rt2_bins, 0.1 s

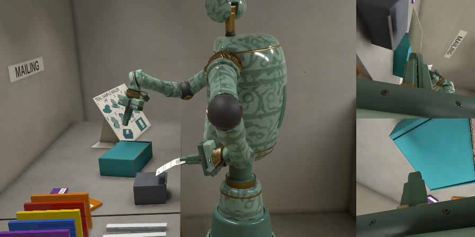R 521 -53 181, 27 25 -93, -93 31 -19, 0. L 176 294 149, 95 -21 -21, 21 -4 98, 0. Base. Camera -97 1493 634, 23 -94 -26, -97 -22 -5

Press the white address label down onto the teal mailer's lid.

0 128 128 128 128 128 128 255 128 128 128 128 128 128 255 128 128 128
